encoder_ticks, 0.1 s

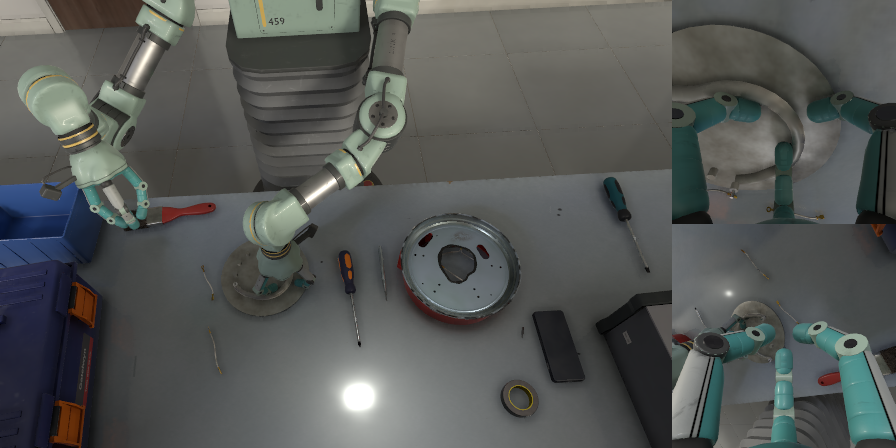R joints 40 35 -1 113 161 165 -78, 520 -321 980, 41 24 -88, -77 -44 -47, 20, tips 0 -18 146, 16 9 147, -15 9 147. L joints 68 -6 -86 50 -140 97 96, 556 -62 756, 0 0 -100, 36 93 0, 45, tips 0 31 132, 27 -15 133, -26 -15 132. Torso joints 355. Camera 994 50 1664, -54 1 -84, 5 100 -2
2506,2445,2037,3336,3878,3931,1156,20,0,-18,146,16,9,147,-15,9,147,2826,1984,1074,2614,452,3150,3139,45,0,31,132,27,-15,133,-26,-15,132,355

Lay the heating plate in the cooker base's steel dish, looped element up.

2507,2443,2037,3332,3877,3928,1155,20,0,-19,147,16,9,147,-16,9,146,2821,1977,1071,2593,455,3139,3133,46,0,31,133,26,-15,132,-27,-16,133,355
